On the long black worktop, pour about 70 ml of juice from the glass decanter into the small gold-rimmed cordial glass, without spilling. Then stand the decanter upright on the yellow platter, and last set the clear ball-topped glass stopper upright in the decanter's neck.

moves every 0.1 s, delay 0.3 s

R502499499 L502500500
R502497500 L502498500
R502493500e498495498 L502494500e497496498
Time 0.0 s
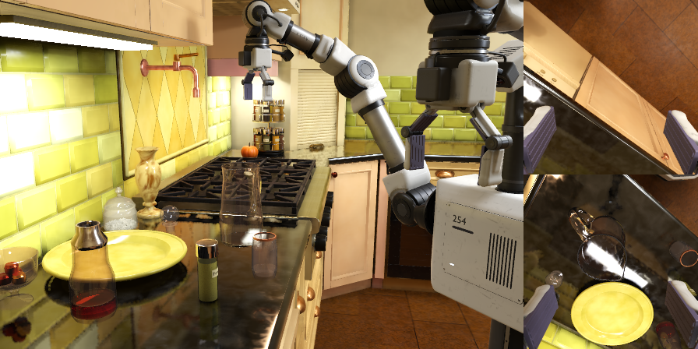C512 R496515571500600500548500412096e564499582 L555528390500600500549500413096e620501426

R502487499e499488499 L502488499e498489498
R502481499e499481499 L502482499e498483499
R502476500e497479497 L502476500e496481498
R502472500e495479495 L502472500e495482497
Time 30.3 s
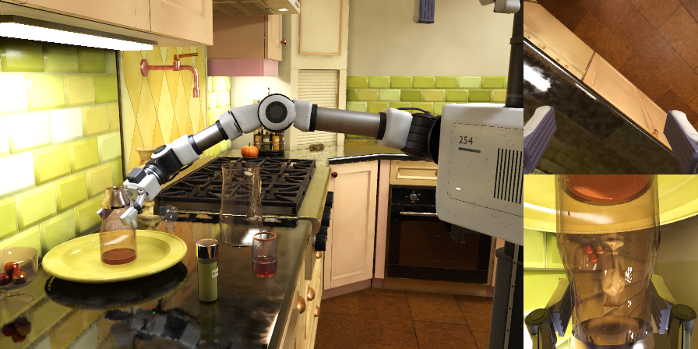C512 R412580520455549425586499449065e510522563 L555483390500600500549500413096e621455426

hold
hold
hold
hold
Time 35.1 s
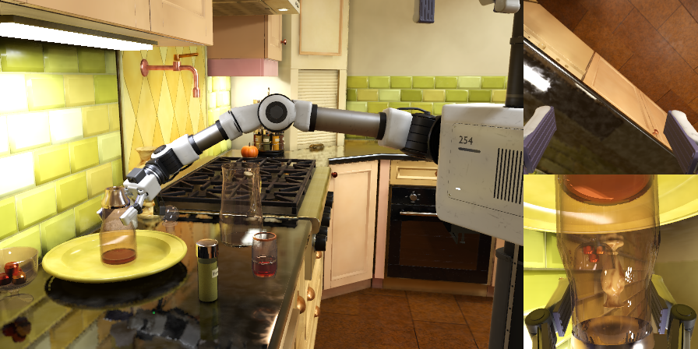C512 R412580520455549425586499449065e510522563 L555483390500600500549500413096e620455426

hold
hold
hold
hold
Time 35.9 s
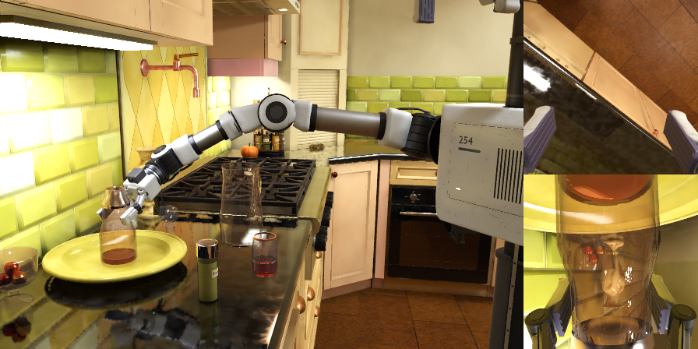C512 R412580520455549425586499449065e510522563 L555483390500600500549500413096e620455426

hold
hold
hold
hold
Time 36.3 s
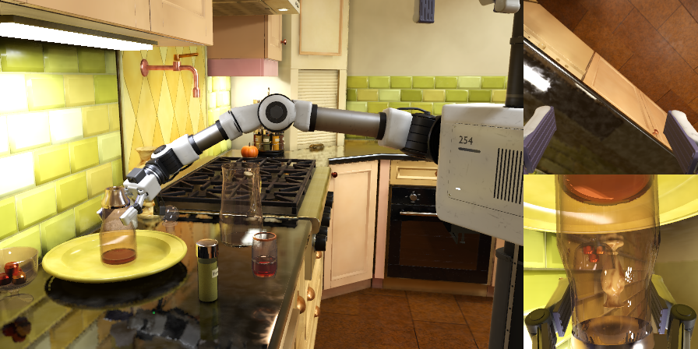C512 R412580520455549425586499449065e510522563 L555483390500600500549500413096e620455426

hold
hold
R503501500500500500531
R503502500501500500500
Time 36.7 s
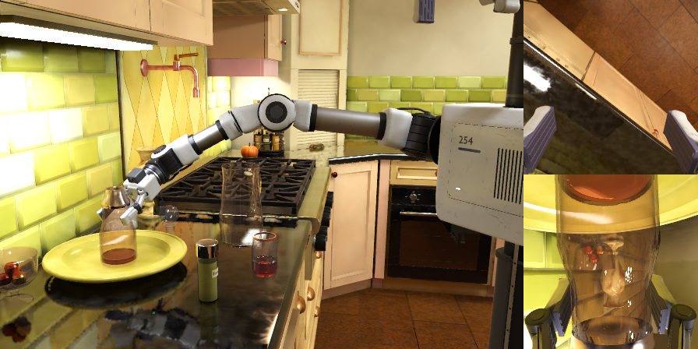C512 R412580520455549425586499449065e510522564 L555483390500600500549500413096e620455426

hold
hold
hold
hold
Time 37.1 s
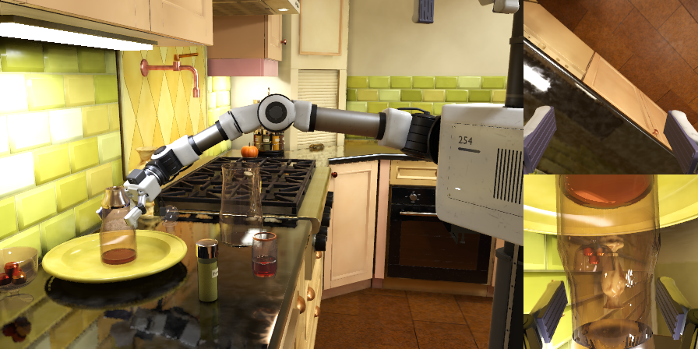C512 R412581521455550425586500449092e510522564 L555483390500600500549500413096e620455426

hold
hold
R502499499
hold
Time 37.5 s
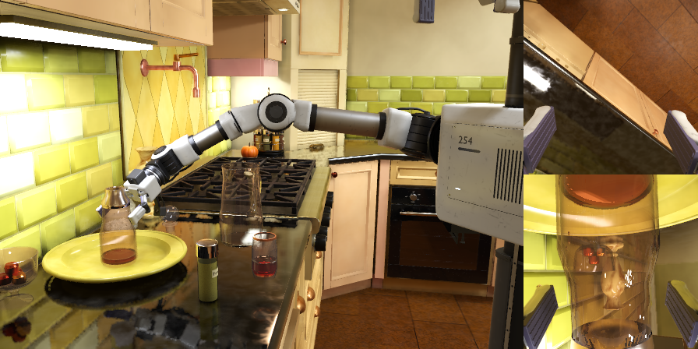C512 R413580521455550425586500449096e510522564 L555483390500600500549500413096e621455426

hold
hold
hold
hold
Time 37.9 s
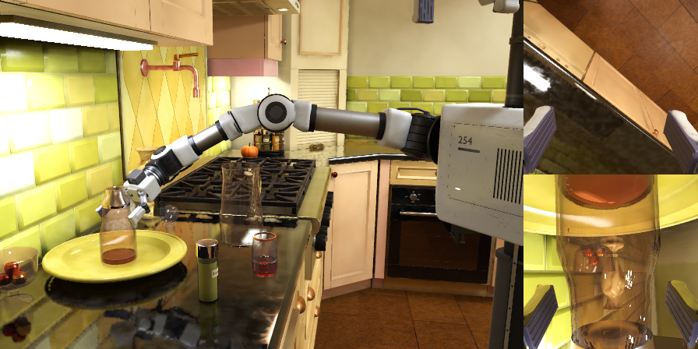C512 R412581520456550425586500449096e510522563 L555483390500600500549500413096e621455426

hold
hold
hold
hold
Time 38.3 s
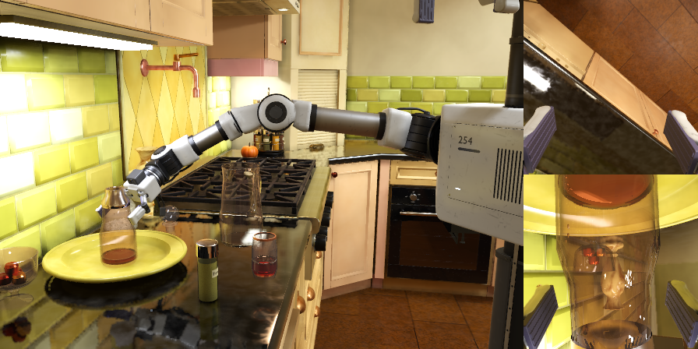C512 R412581520456550425586500449096e510522563 L555483390500600500549500413096e621455426

hold
hold
R506494505
R510490512
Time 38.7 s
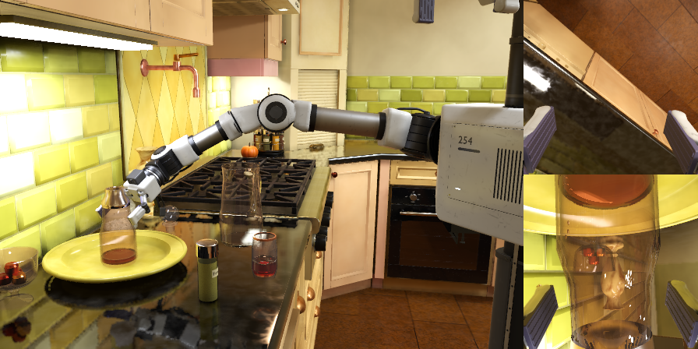C512 R412581520455550425586500449096e510522563 L555483390500600500549500413096e621455426

R515484522
R519481530
R523480538501500500500
R524484544502500499500
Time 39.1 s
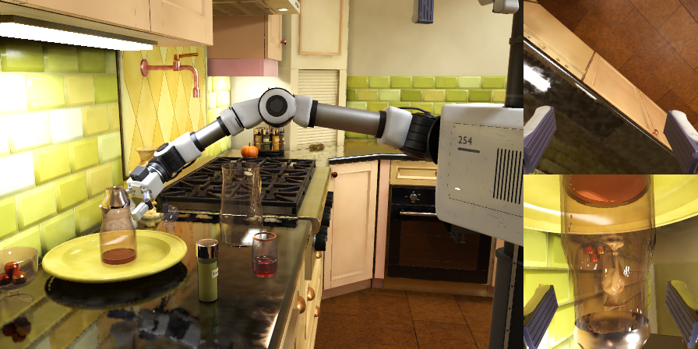C512 R414578524455550426586500448096e511518566 L555483390500600500549500413096e621455426

R521492550503499498500
R518501553503498498500
R515508554503498498500
R515511554503499498500
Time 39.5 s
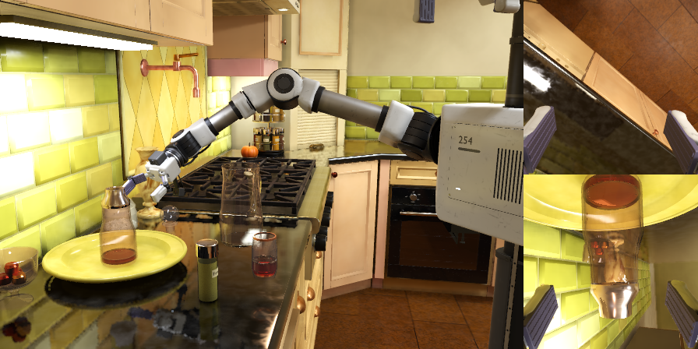C512 R423571541455551426585500448096e516507582 L555483390500600500549500413096e621455426

R514511554502498498500
R515510555501497497500
R515511555501496497500
R514511554502496496492
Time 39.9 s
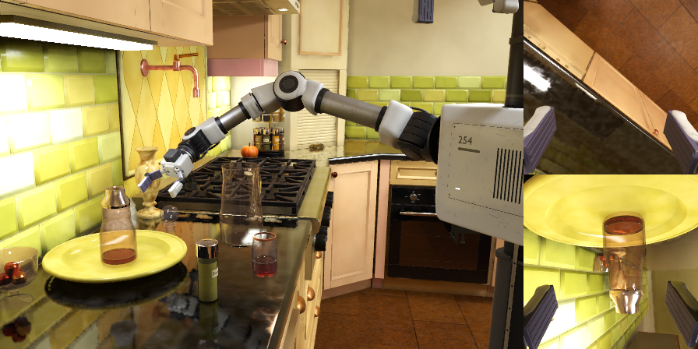C512 R429575563458554427587500450096e522509598 L555483390500600500549500413096e620455426

R514511554504497496500
R514511552506499496500
R513512546507501498500
R510513536507502499500
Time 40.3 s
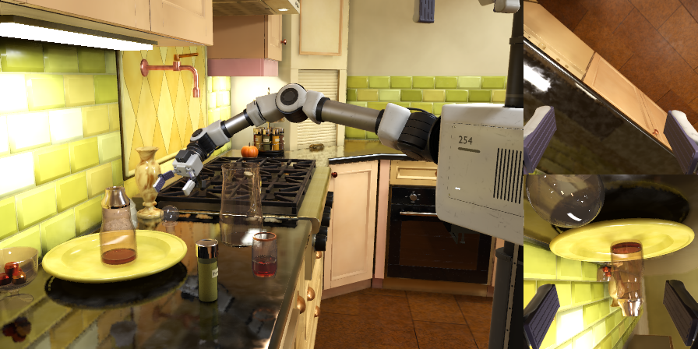C512 R434580586464557426589497455089e524517607 L555483390500600500549500413096e620455426

R505513518506503499500
R500512503505503500500
R500507497
R501501498502500500500
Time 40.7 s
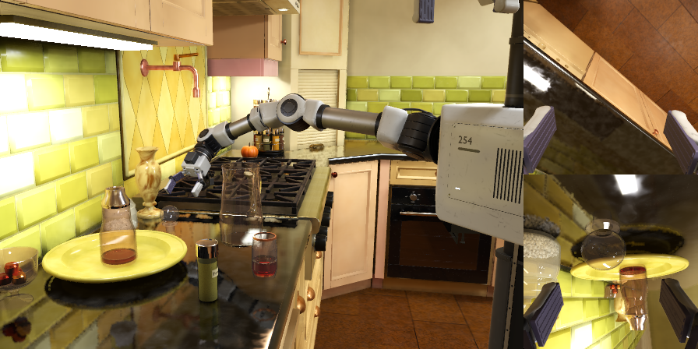C512 R437586604465564432588498453088e526525611 L555483390500600500549500413096e620455425

hold
hold
hold
hold
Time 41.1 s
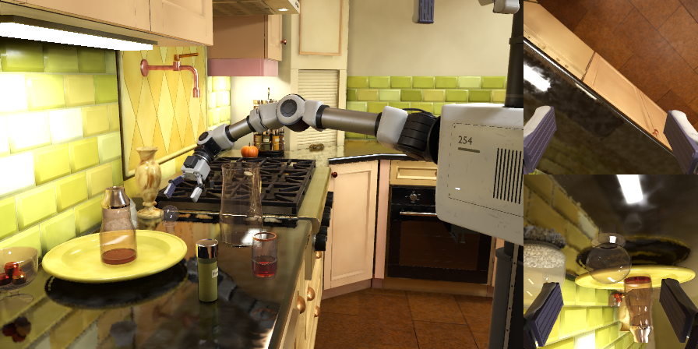C512 R437589603464567435588500452088e525525610 L555483390500600500549500413096e620455425

hold
R503497498
hold
hold
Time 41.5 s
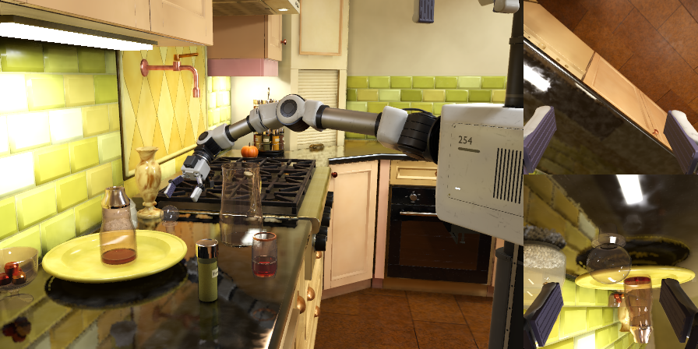C512 R437589603464567435588500452088e525525610 L555483390500600500549500413096e620455425

hold
hold
R500503495
R497508490
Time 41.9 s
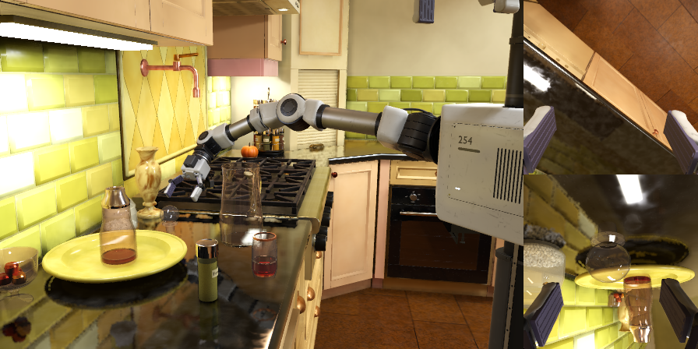C512 R437588603464567435588500452088e525524610 L555483390500600500549500413096e620455425

R493514484
R490518481
R491519480
R493516482
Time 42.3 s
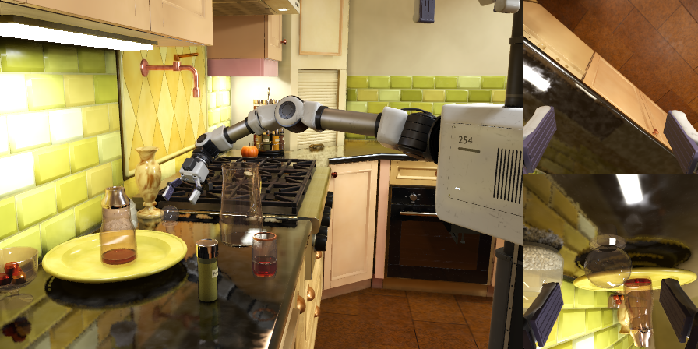C512 R435591601464567435588500452088e524526609 L555483390500600500549500413096e620455425

R495511486
R497508490
R500503494
hold
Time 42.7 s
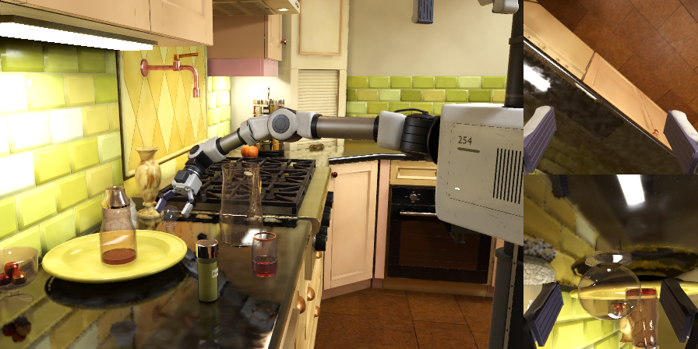C512 R431599593465567435588500452088e519533601 L555483390500600500549500413096e620455425

hold
R503498500500501500460
R503498499500501500460
R503498499500500500460
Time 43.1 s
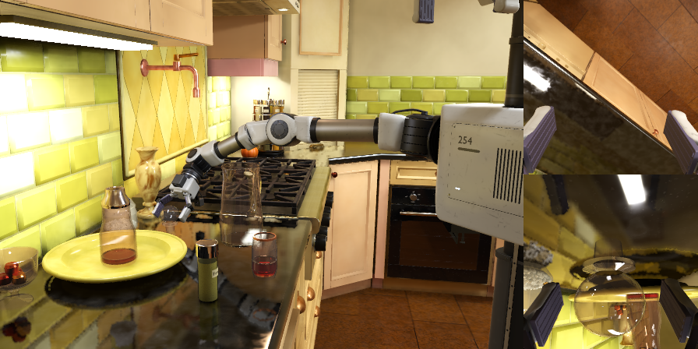C512 R430601591464567435588500452088e518536598 L555483390500600500549500413096e621455426

R502498499500500500464
hold
hold
hold
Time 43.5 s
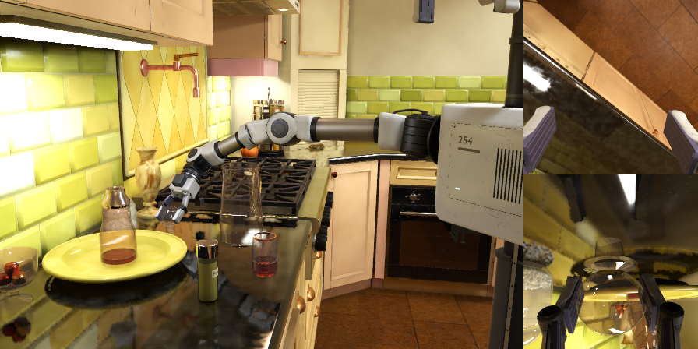C512 R430601591464567435587500451052e518535599 L555483390500600500549500413096e621455426

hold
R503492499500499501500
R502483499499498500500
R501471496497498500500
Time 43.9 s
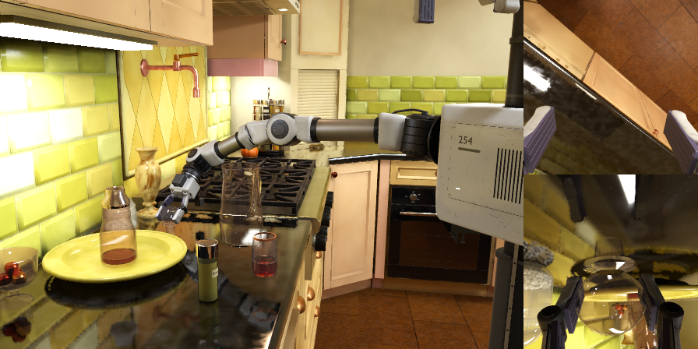C512 R430601591464567435587499451052e518536598 L555483390500600500549500413096e620455426

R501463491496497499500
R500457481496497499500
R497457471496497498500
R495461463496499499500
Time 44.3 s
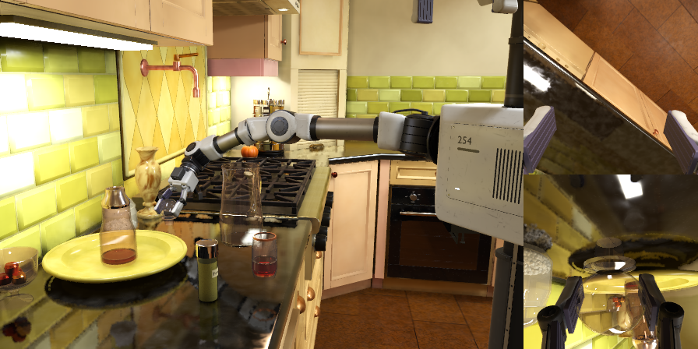C512 R429593590466565432588498453053e518534599 L555483390500600500549500413096e620455426

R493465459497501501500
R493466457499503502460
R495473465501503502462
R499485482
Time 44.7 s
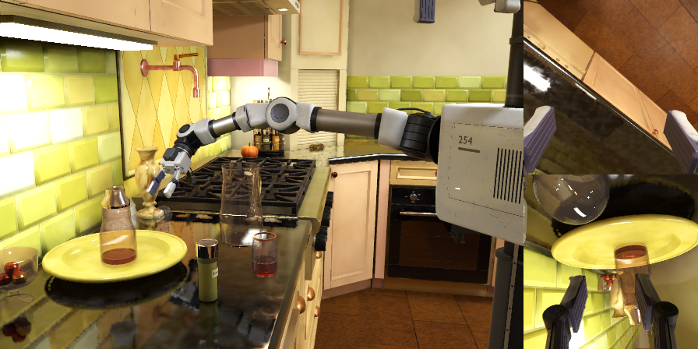C512 R426577578469562428590494456039e517526595 L555483390500600500549500413096e621455425

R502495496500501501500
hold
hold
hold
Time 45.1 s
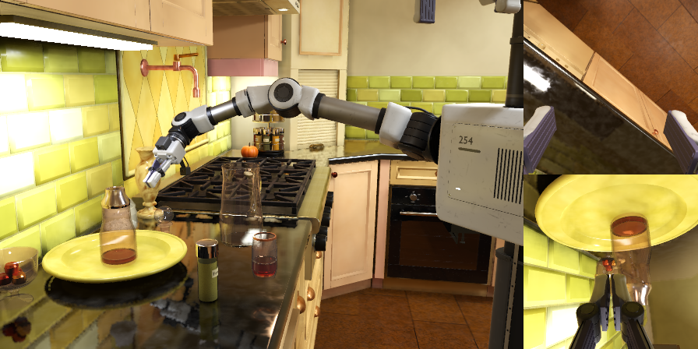C512 R424568567465562430588496453000e518513592 L555483390500600500549500413096e621455426

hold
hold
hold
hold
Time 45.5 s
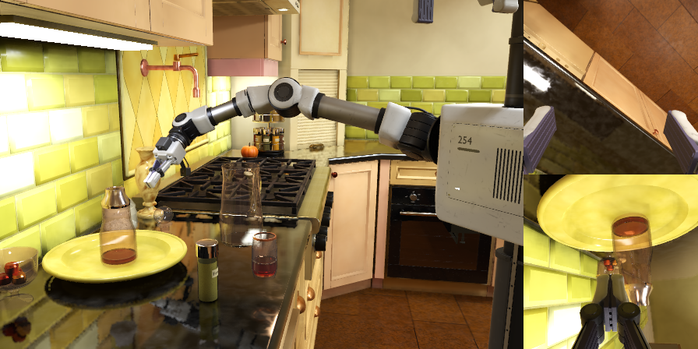C512 R424569567465561429588496453000e518513593 L555483390500600500549500413096e621455426

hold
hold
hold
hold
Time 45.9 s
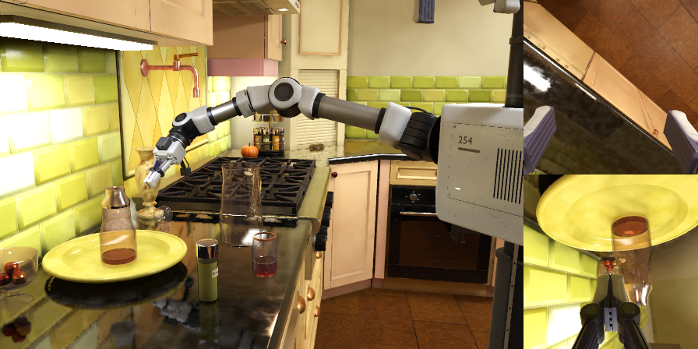C512 R424569567465561429588496453000e518513593 L555483390500600500549500413096e621455426

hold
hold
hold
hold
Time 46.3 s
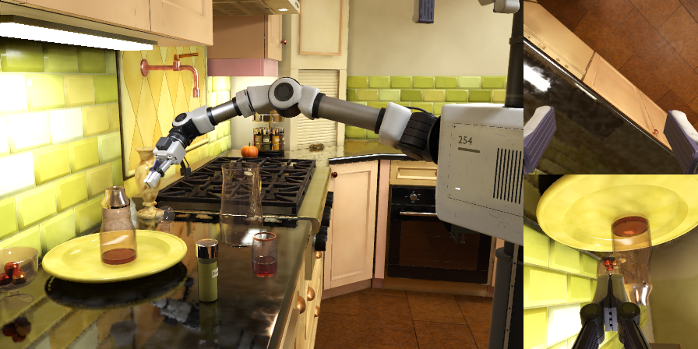C512 R424569567465561429588496453000e518513593 L555483390500600500549500413096e621455426

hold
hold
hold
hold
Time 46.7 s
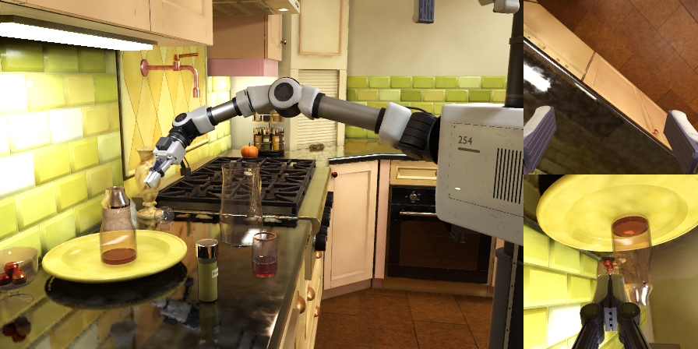C512 R424569567465561429588496453000e518513593 L555483390500600500549500413096e621455426

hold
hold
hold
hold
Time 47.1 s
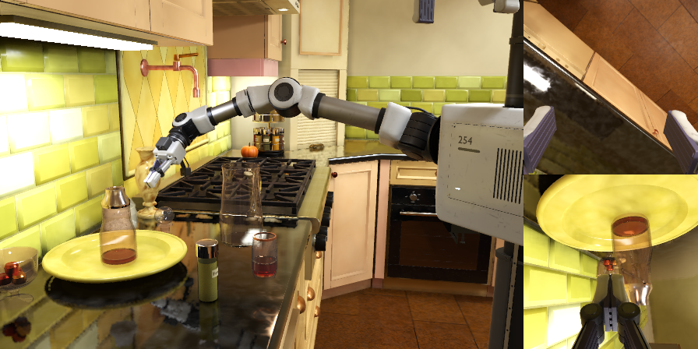C512 R424569567465561429588496453000e518513593 L555483390500600500549500413096e621455426

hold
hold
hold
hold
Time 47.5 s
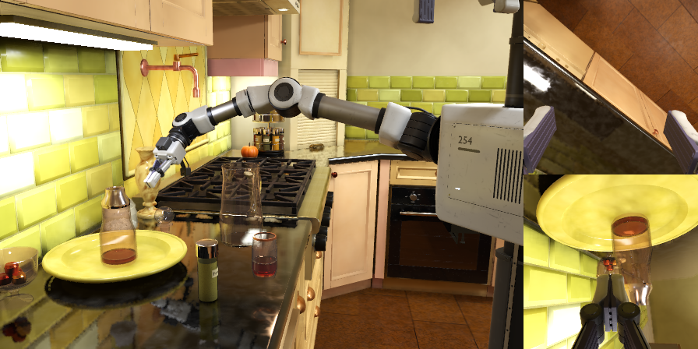C512 R424569567465561429588496453000e518513593 L555483390500600500549500413096e621455426

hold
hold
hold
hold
